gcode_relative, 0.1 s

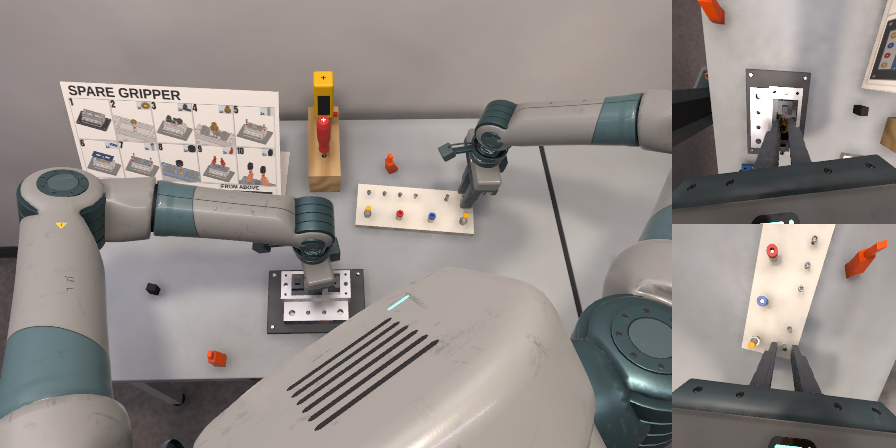R 525 -424 37, 0 0 -100, 96 -29 0, 26. L 424 -46 71, 0 0 -100, 100 -9 0, 14. Base. Camera 72 36 1053, 42 -15 -90, -31 -95 1

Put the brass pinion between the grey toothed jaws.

T2 G91 G1 X0.0 Y0.0 Z0.0 A0.0 B0.0 C0.0 S8.1
